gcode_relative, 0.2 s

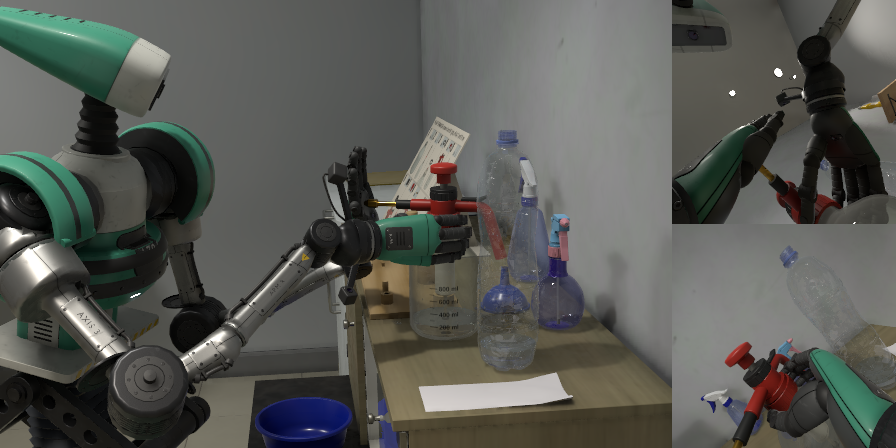R 574 152 1038, 25 96 -14, 97 -24 8, 50, tips 15 16 125, 21 81 125, 5 80 126, -12 80 122, -27 83 109. L 519 138 1082, 88 -31 36, 47 56 -68, 30, tips 55 -104 74, 27 -143 97, 4 -153 102, -18 -145 97, -40 -123 85. Base. Camera 806 -1167 1331, -29 94 -21, 96 28 -5

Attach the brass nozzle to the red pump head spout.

T1 G91 G1 X-1.5 Y0.2 Z0.8 A0.0 B0.0 C0.0 S34.9
T2 G91 G1 X0.6 Y-0.2 Z0.8 A0.0 B0.0 C0.0 S29.8
